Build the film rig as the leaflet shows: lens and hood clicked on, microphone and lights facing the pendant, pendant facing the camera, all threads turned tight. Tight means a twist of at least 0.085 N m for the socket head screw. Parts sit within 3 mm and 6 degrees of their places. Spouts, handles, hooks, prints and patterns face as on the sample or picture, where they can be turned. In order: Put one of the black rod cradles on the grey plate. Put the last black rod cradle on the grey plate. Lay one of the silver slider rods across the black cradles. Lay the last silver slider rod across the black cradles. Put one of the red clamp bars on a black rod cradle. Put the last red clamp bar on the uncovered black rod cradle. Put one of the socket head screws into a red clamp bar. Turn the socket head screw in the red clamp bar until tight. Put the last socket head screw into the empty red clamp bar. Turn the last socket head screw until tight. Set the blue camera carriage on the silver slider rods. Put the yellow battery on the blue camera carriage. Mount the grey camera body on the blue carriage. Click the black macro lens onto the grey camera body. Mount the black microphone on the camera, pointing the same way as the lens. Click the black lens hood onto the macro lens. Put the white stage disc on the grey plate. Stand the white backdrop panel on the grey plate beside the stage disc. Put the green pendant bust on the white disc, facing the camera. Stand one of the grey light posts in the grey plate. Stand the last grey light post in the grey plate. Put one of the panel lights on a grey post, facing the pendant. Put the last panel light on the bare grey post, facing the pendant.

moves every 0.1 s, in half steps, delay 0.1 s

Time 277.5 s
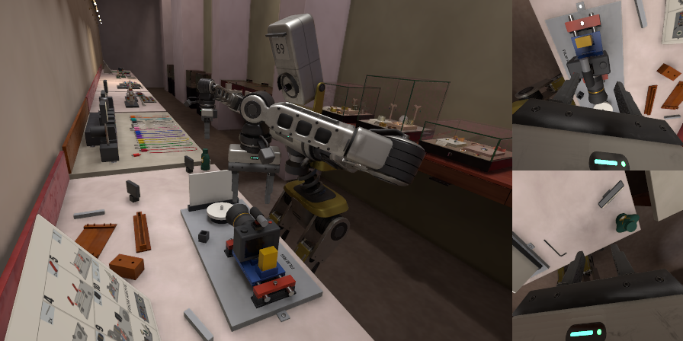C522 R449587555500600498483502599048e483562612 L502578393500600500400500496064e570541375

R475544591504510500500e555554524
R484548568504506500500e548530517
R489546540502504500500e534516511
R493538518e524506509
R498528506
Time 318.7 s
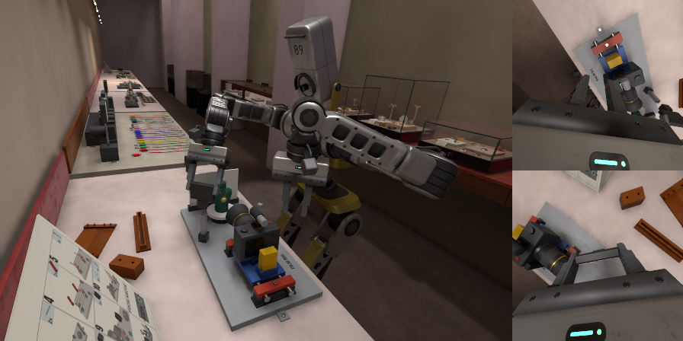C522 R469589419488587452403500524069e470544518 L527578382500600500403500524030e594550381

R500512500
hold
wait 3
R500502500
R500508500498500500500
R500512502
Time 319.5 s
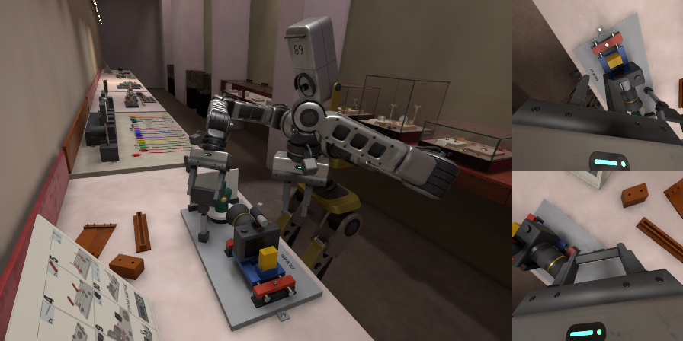C522 R469592419488587452403500524069e470546518 L527578382500600500403500524030e594550381

R498512502
R500510500
R500512500
R500512500
R500510500
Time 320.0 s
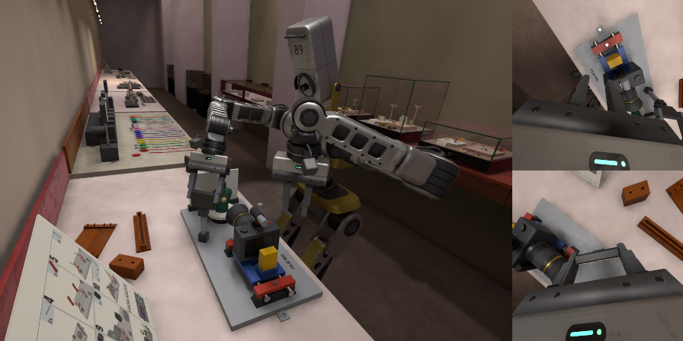C522 R469596420488586451403500524069e469548518 L527578382500600500403500524030e594550381

R500510500
R502512500
R500512500
R500512500
R500510500
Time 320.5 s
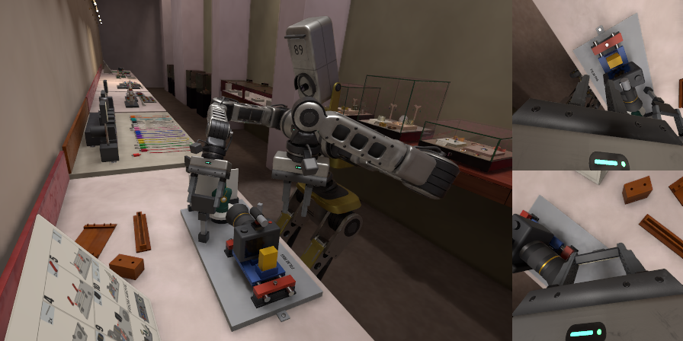C522 R469598420488586451403500524069e469549518 L527578382500600500403500524030e594550381

R500506500
hold
hold
R500502500500500500517
R500500500
R500492504
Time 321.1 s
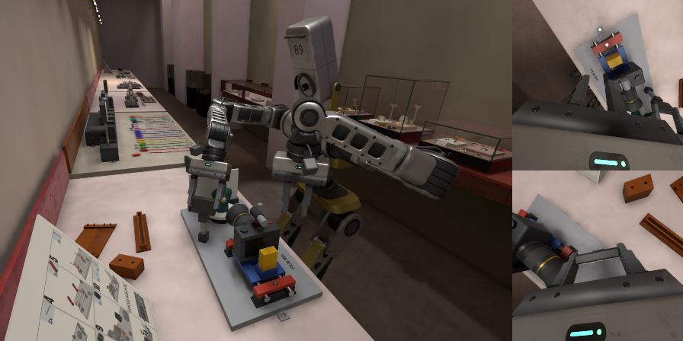C522 R469600420488586451403500524075e469550518 L527578382500600500403500524030e594550381

R502480512
R505462522
R507452530
R501454544502496500500
R492464558506492498500
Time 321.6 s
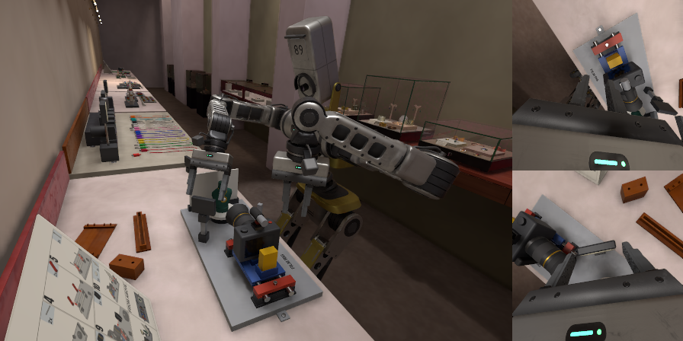C522 R470591425488586451403500524086e467544525 L527578382500600500403500524030e594550381

R482472582508486498500
R475480601510482498500
R469486613512478498500
R467490617514476498492e487496596
R465494619516476498500
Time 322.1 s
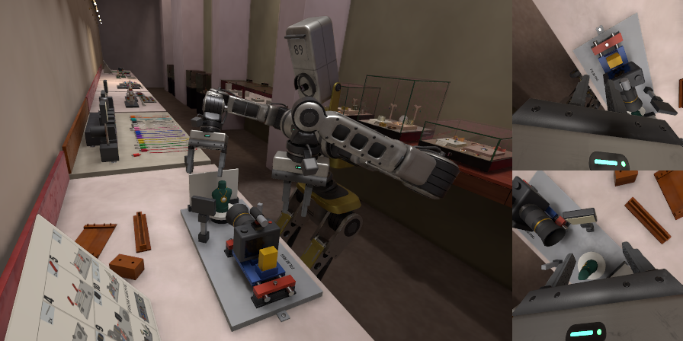C522 R465585447495590456401500511086e462543543 L527578382500600500403500524030e594550381

R463498619516476498488
R463502619514476500500
R463504619514476500494
R461504621516474500500
R459506619516474502493
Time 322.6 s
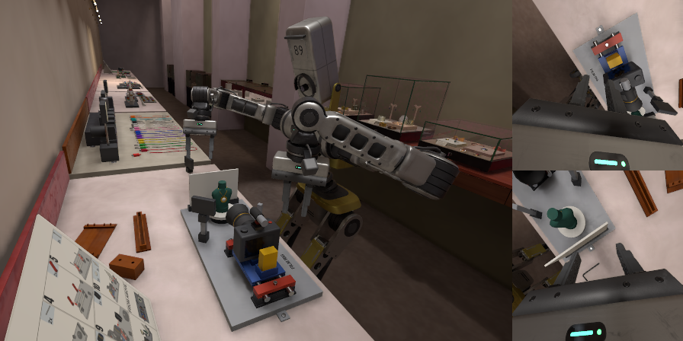C522 R454585482504595469401500487066e463546571 L527578382500600500403500524030e594550381

R461510619516476502500
R461512619516476502493
R459514619514476504500e526508565
R457516617514476506493e528506561
R459518617514476506500
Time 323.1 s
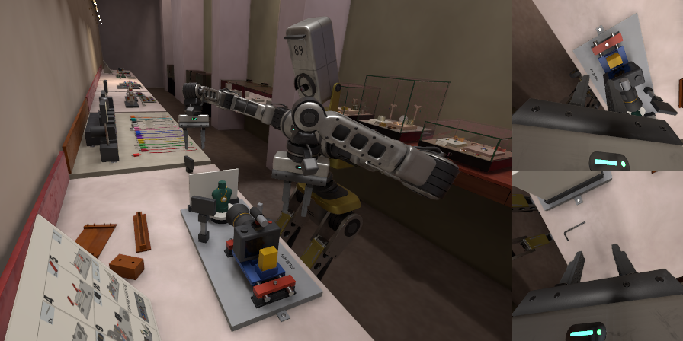C522 R443587514506598483407500464045e469549590 L527578382500600500403500524030e594550381

R459522617514474504495
R457526615514476506500
R459532613514476508500
R461540605512478506500
R465548593510480506500
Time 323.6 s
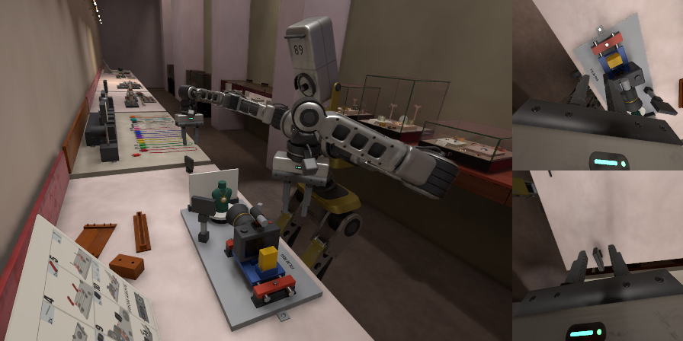C522 R432595545503600496417500444040e477554602 L527578382500600500403500524030e594550381

R474552565508486506500
R485552538504492504500
R494542516502496502500
R498530504
hold
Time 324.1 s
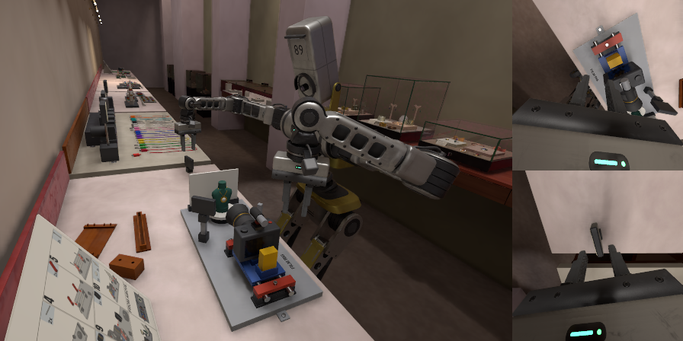C522 R427607558500600500423500436040e481558606 L527578382500600500403500524030e594550381

R500504498
hold
hold
hold
R500508500
R500518500500498500500
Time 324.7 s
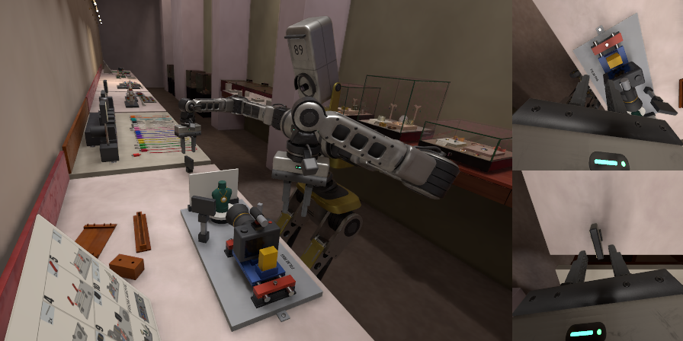C522 R427609557500600500423500437040e481558606 L527578382500600500403500524030e594550381

R502530500
R502536500
R500538500
R500538500
R500530500
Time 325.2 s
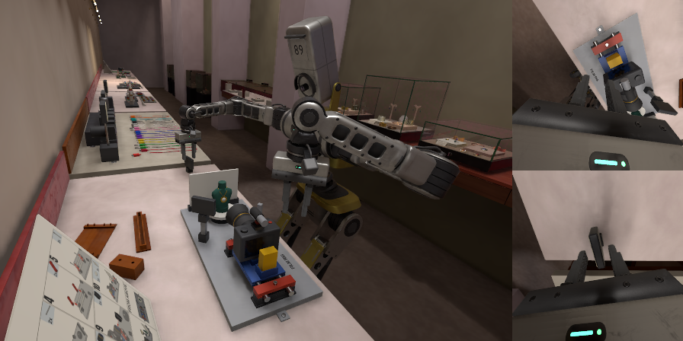C522 R428618557500600500423500436040e481560606 L527578382500600500403500524030e594550381

R500522500
R500512500
hold
hold
R500500500500500500468
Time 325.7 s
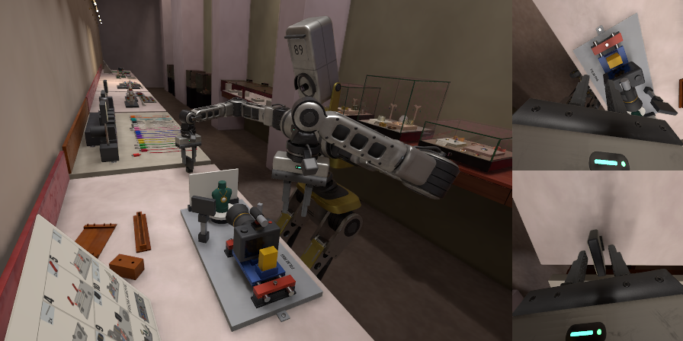C522 R428621558500600500423500436040e481561606 L527578382500600500403500524030e594550381

hold
hold
hold
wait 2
R500488500
R500472498e500486500 Le500502500
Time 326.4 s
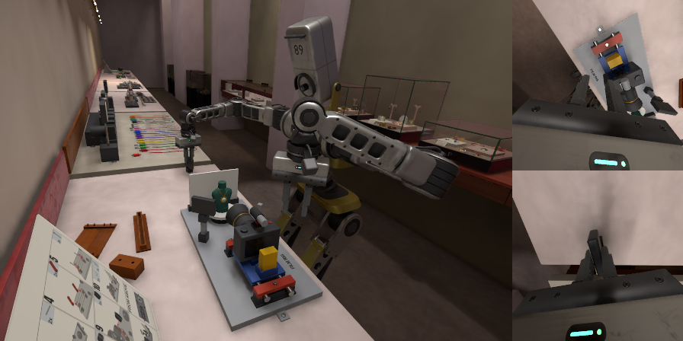C522 R428621558500600500423500436015e481560606 L527578382500600500403500524030e594550381

R504450494500496500500
R512432484500492500500
R525420465500482500500
R540414443500472500500
R550418427502464498500
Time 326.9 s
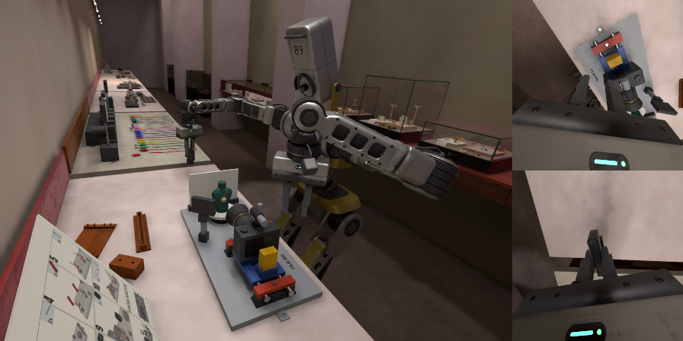C522 R431605552499600500430499429015e480556605 L527578382500600500403500524030e594550381

R558428418500460498500
R563440412500456498500
R567450408500454500500e469470453
R567456404500452500500e468466443
R569462402500452498500e468466437
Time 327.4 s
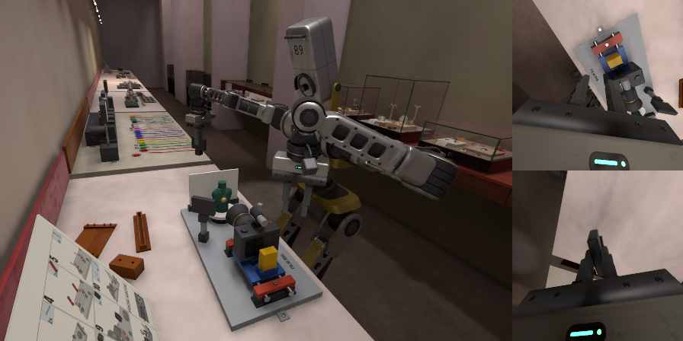C522 R446588531499600501459500409015e473550596 L527578382500600500403500524030e594550381

R571468402498452498500
R571472402498450498500
R571476400500450500500
R571478398500450500500
R571482398498450498500e487472398
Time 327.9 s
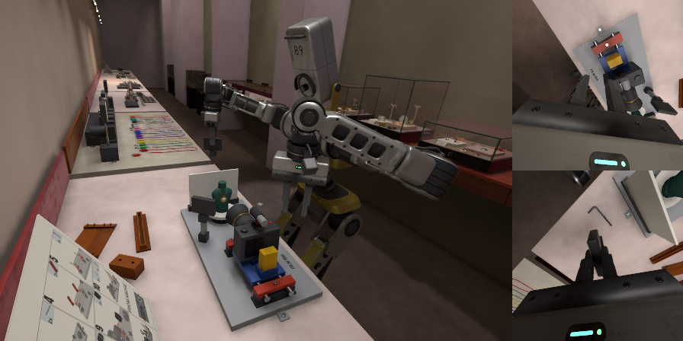C522 R467579502499600501509501400015e464541569 L527578382500600500403500524030e593550381

R571488400498450498500
R571492400500450500500
R573494398500448500500
R573498398498448500500
R573504398498450500500e529492391
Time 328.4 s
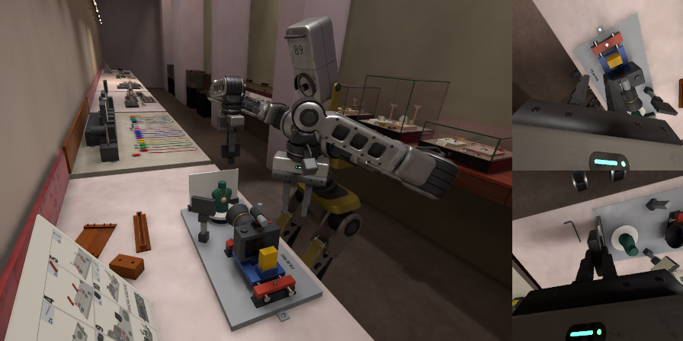C522 R484577477500600501550501413015e464536544 L527578382500600500403500524030e594550381

R571510400498450500500
R571516400500450500500
R567528406500452500500
R560540416498458500500
R542550439498470500500
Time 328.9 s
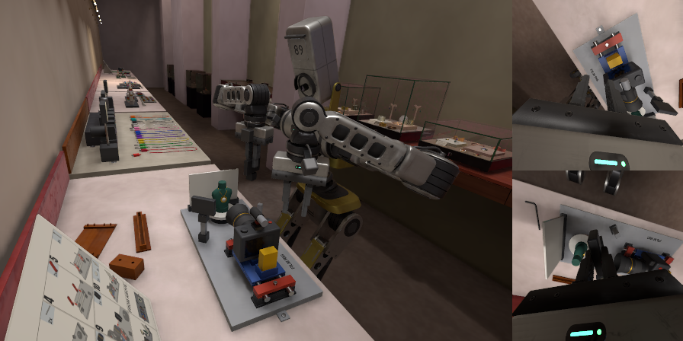C522 R505581448500600501586501449015e477538511 L527578382500600500403500524030e594550381

R525554463498482500500
R508544484498492500500
R502530496
R500516500
hold
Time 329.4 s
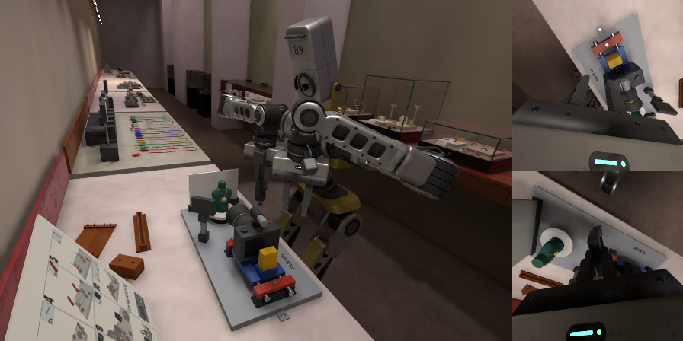C522 R510592441500600500592500460015e479544506 L527578382500600500403500524030e594550381

R498500500
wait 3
R500502500
R500506500
R500512500500498500500
R500512500
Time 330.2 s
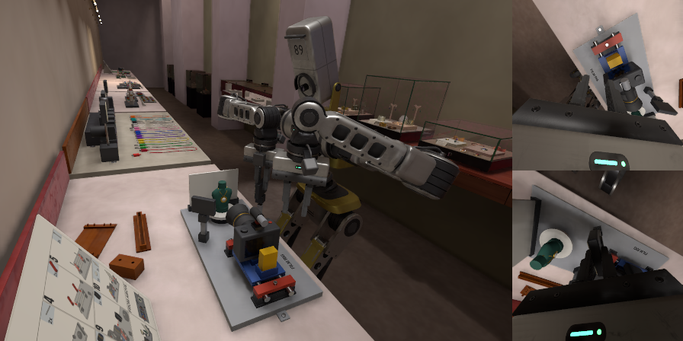C522 R510593441500600500591500460015e479544506 L527578382500600500403500524030e594550381

R500512500
R500510500
R500510500
R500512500
R500512500
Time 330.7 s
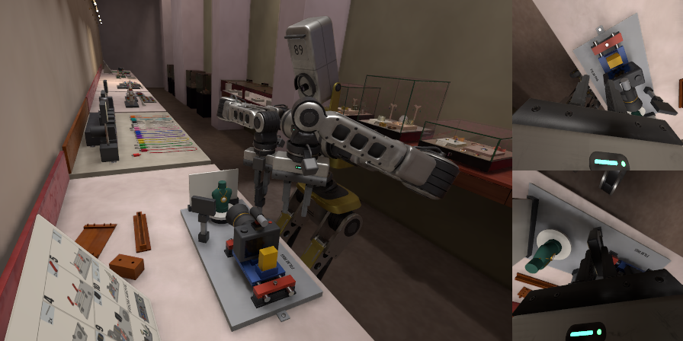C522 R510596441500600500592500460015e479546506 L527578382500600500403500524030e594550381

R500512500
R500512500
R500512500
R500508500
hold
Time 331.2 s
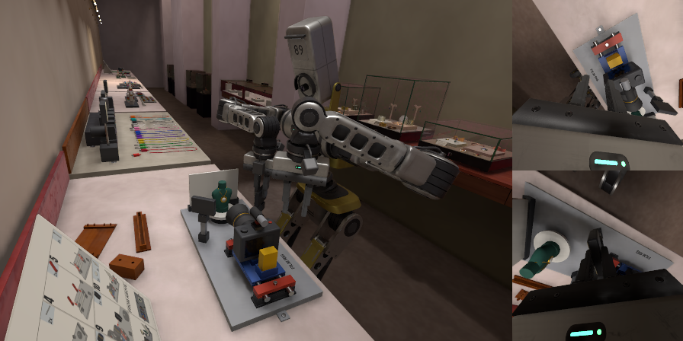C522 R510600441500600500592500460015e478547506 L527578382500600500403500524030e594550381

hold
R500500500500500500517
hold
R500490500 L500494500
R500478500 L500484500
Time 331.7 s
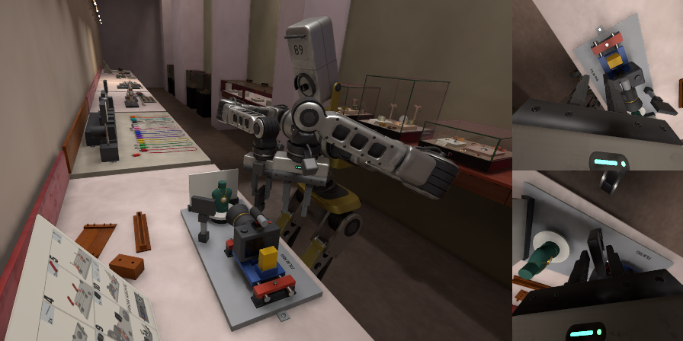C522 R510599441500600500592500460032e478547506 L527578382500600500403500524030e593550381

R500460500 L500474500
R500446504 L498468500
R494446514500504500500 L498472500
R485454530500510500500 L500480500
R474462555500516500500 L500490500
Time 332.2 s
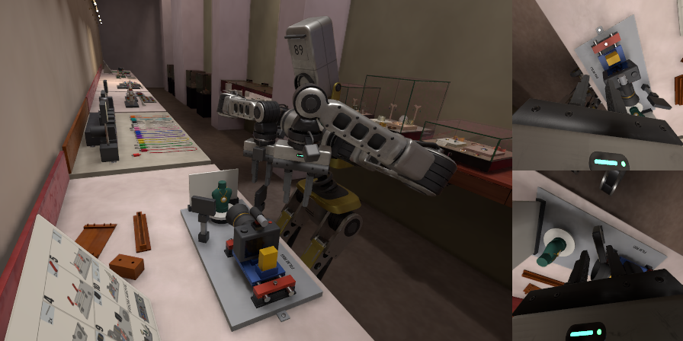C522 R509587444500600499590500457032e478541509 L527571382500600500403500524030e591548381

R464466579500522500500
R457472595500528500500e455478589
R453478603502532500500
R451484605502532498500
R451488607502532498500
